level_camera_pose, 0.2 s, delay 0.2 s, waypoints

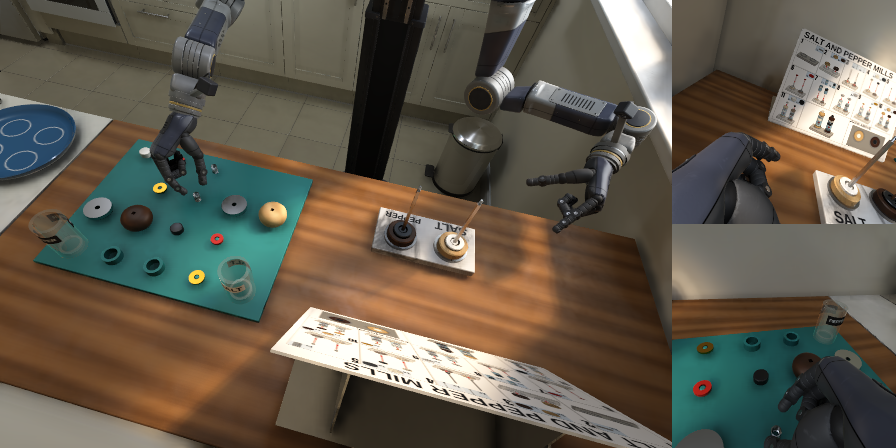R -256 554 474, 31 88 -36, -76 0 -65, 15, tips 15 26 125, 15 67 126, 6 44 75, -10 40 67, -22 39 60. L 457 512 429, -86 50 -10, -11 0 99, 72, tips 15 12 123, 15 -106 124, 6 -44 74, -10 -40 66, -22 -39 59. Base. Camera 1463, 6 82 57, 100 -7 0
R436639369531588464424500435015t500500500i500500500m500500500r500500500l500500500 L614628357414550490489500599072t500500500i500500500m500500500r500500500l500500500 B500500500

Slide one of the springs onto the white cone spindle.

R436645368530588464424500435015r501500499 L614628357415551491489500599071i501500500l500500501
